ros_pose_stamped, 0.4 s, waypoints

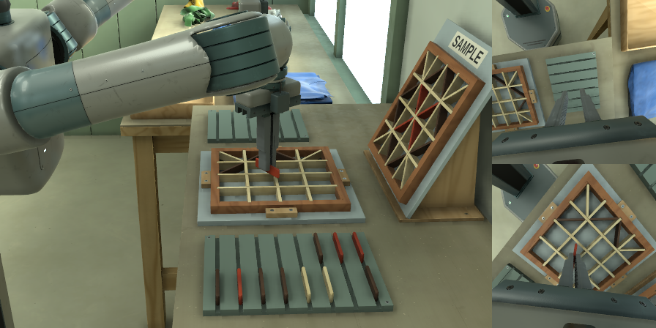R 551 10 58, 0 -1 -100, 81 58 0, 5. L 530 372 156, 0 0 -100, 0 100 0, 30. Camera 455 -1127 602, 4 90 -43, 100 -4 0
right_pose: {position: {x: 0.5508, y: 0.0100, z: 0.0578}, orientation: {x: 0.457, y: 0.889, z: -0.002, w: 0.002}}
right_gripper: {position: 0.0048}
left_pose: {position: {x: 0.5300, y: 0.3718, z: 0.1555}, orientation: {x: 0.000, y: 1.000, z: -0.001, w: 0.001}}
left_gripper: {position: 0.0301}

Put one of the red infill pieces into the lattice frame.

right_pose: {position: {x: 0.5403, y: 0.0692, z: 0.0468}, orientation: {x: 0.387, y: 0.922, z: -0.001, w: 0.003}}
right_gripper: {position: 0.0000}
left_pose: {position: {x: 0.5299, y: 0.3716, z: 0.1557}, orientation: {x: 0.000, y: 1.000, z: -0.001, w: 0.001}}
